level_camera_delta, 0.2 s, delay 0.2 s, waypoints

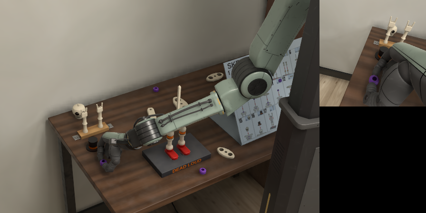R -149 1201 1287, -37 92 -16, -41 0 91, 8, tips 23 36 128, 24 74 130, 8 52 82, -13 48 73. Base. Camera 1216, 2 60 80, 100 -3 0

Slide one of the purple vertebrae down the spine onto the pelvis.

R524439513500500500497t500501499i501496499m500500499r500502498 B500500500
